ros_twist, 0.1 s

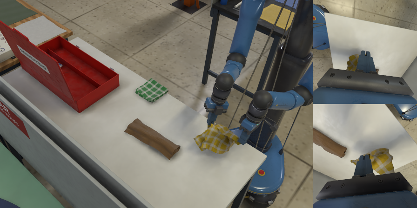R 533 -71 152, 23 0 -97, -75 64 -17, 3. L 536 103 168, 25 -1 -97, 97 -1 25, 3. Base. Camera 1457 400 1305, -52 -46 -72, -68 74 3

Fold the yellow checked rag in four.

right_twist: {linear: {x: 0.014, y: 0.009, z: 0.005}, angular: {x: 0.00, y: 0.00, z: 0.00}}
right_gripper: {position: 0.004}
left_twist: {linear: {x: 0.009, y: 0.001, z: 0.004}, angular: {x: 0.00, y: 0.00, z: 0.00}}
left_gripper: {position: 0.005}
cmd_vel: {linear: {x: 0.000, y: 0.000}, angular: {z: 0.00}}
